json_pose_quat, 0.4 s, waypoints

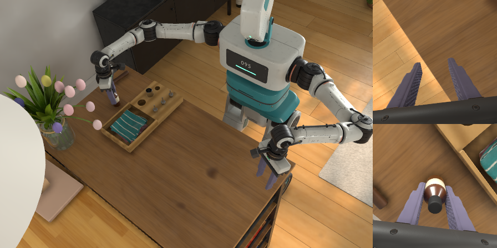R 492 -518 986, 0 0 -100, 76 65 0, 37. L 480 312 1063, 15 -8 -99, -43 -90 0, 51. Base. Camera 1119 608 2344, -42 -44 -80, -63 77 -9
{"right": {"position": [0.492, -0.518, 0.986], "rotation": [0.000, 0.421, 0.907, -0.002], "gripper": 0.037}, "left": {"position": [0.480, 0.312, 1.063], "rotation": [0.021, 0.972, -0.217, 0.084], "gripper": 0.051}, "base": [0.000, 0.000, 0.000]}

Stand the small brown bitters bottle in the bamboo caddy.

{"right": {"position": [0.490, -0.514, 1.030], "gripper": 0.027}, "left": {"rotation": [0.020, 0.971, -0.222, 0.084]}, "base": [0.000, 0.000, 0.001]}
